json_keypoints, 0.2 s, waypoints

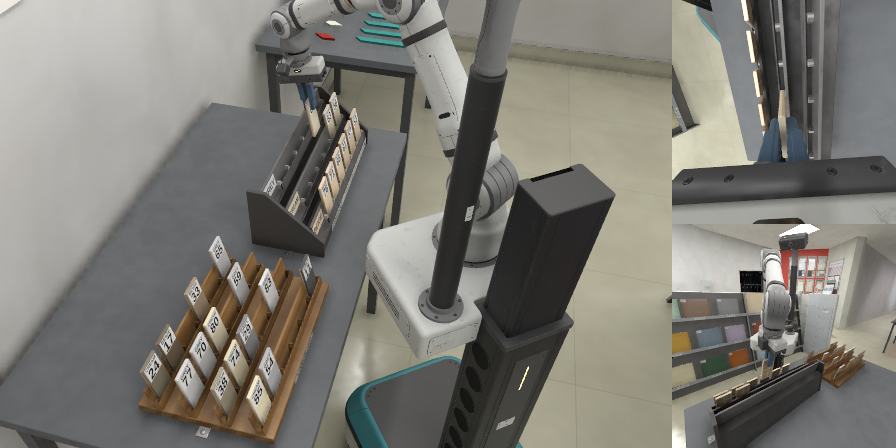R 555 187 249, -12 -16 -98, 59 78 -21, 6. Base. Camera -706 648 1113, 66 -28 -69, -38 -92 1
{"arm": {"points": [570.1, 206.8, 365.9, 547.5, 176.8, 251.2, 562.9, 197.4, 245.8]}, "base": [0.0, 0.0, 0.000]}

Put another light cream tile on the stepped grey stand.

{"arm": {"points": [590.5, 178.7, 341.0, 571.1, 150.4, 225.6, 582.9, 166.3, 221.5]}, "base": [-1.2, 0.0, 0.000]}
